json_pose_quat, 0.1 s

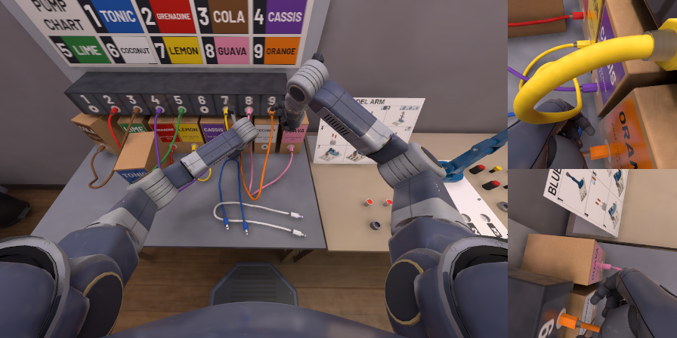R 615 -89 1056, 62 55 -56, -1 -71 -71, 29, tips 15 17 124, 14 77 125, 6 44 73, -9 40 64, -21 38 58. L 626 64 875, 58 -33 -74, 12 -87 48, 33, tips 17 -13 124, 15 -77 125, 6 -44 72, -10 -40 66, -21 -39 59. Base. Head 0 55. Camera 108 0 1449, 57 0 -82, 0 -100 0
{"right": {"position": [0.615, -0.089, 1.056], "rotation": [0.360, -0.873, 0.132, -0.301], "gripper": 0.029, "thumb": [0.015, 0.017, 0.124], "index": [0.014, 0.077, 0.125], "middle": [0.006, 0.044, 0.073], "ring": [-0.009, 0.040, 0.064], "little": [-0.021, 0.038, 0.058]}, "left": {"position": [0.626, 0.064, 0.875], "rotation": [0.217, 0.924, 0.131, 0.284], "gripper": 0.033, "thumb": [0.017, -0.013, 0.124], "index": [0.015, -0.077, 0.125], "middle": [0.006, -0.044, 0.072], "ring": [-0.010, -0.040, 0.066], "little": [-0.021, -0.039, 0.059]}, "base": [0.000, 0.000, 0.000], "head": [0.000, 0.960]}

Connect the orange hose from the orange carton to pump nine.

{"right": {"position": [0.582, -0.110, 1.075], "rotation": [0.359, -0.880, 0.100, -0.295], "gripper": 0.027, "index": [0.015, 0.076, 0.125], "middle": [0.006, 0.044, 0.074], "ring": [-0.009, 0.040, 0.066], "little": [-0.021, 0.039, 0.059]}, "left": {"position": [0.600, 0.063, 0.892], "rotation": [0.231, 0.920, 0.104, 0.298], "gripper": 0.031, "thumb": [0.016, -0.016, 0.124], "index": [0.015, -0.075, 0.125], "middle": [0.006, -0.043, 0.074], "ring": [-0.010, -0.040, 0.065], "little": [-0.021, -0.040, 0.059]}, "head": [0.001, 0.958]}
